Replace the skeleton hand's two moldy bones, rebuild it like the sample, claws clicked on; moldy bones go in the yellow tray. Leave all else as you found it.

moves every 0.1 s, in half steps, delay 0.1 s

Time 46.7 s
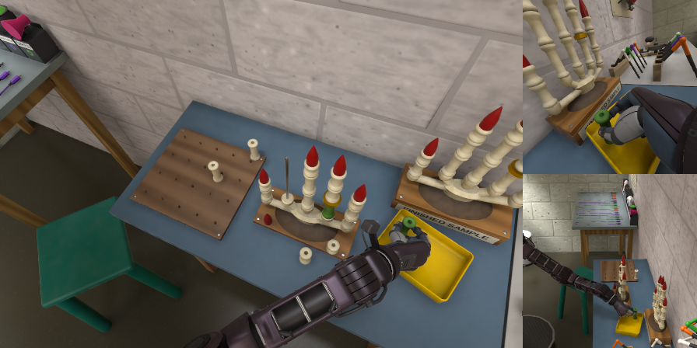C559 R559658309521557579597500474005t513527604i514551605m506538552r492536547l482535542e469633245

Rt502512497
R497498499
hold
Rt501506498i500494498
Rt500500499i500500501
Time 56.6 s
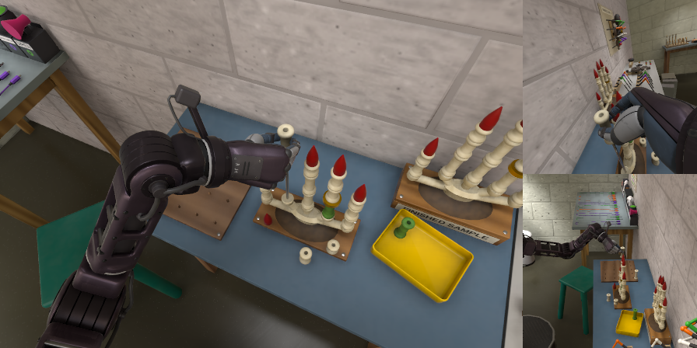C559 R499597321535557574590500457005t513526604i513550605m506538553r492535547l482535542e425620266

R498510497
R498516497
R499518498e509520492
hold
R498504497
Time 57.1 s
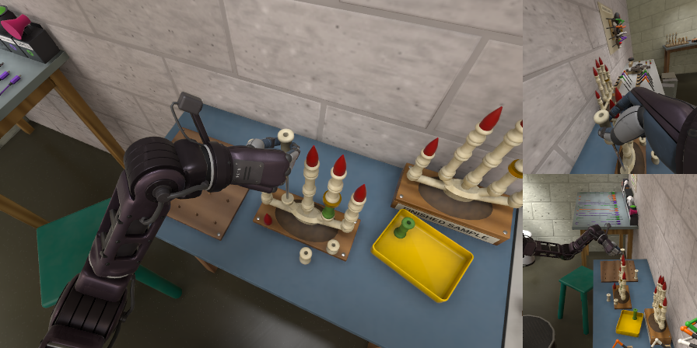C559 R499601321535557574590500457005t513526604i513550605m506538553r492535547l482535542e426623265

R498498497
hold
hold
R499516498
R499538498
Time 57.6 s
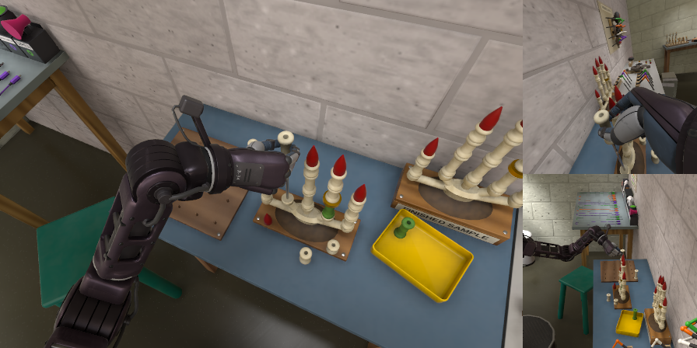C559 R499602321535557574590500457005t513526604i513550605m506538553r492535547l482535542e426624264

R499570498e504550473
R498594497e508566461
R498608497e509572453
R498608497498500501500e503562455
R499598498
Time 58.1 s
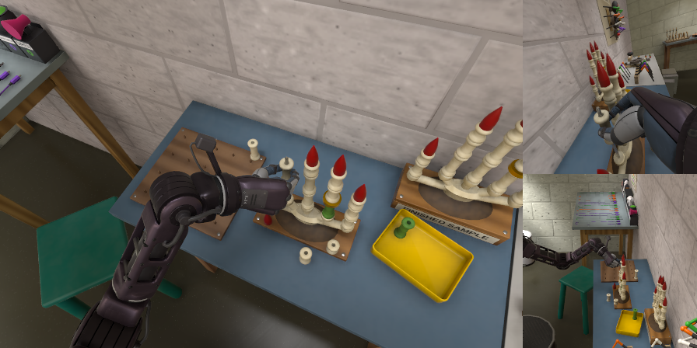C559 R499622321536557574590500457005t513526604i513550605m506538553r492535547l482535542e426636257

R499580498500500500500e506540465
R496552498e514530471
R498528497e517520482
R499510498e510508493
Re503502498
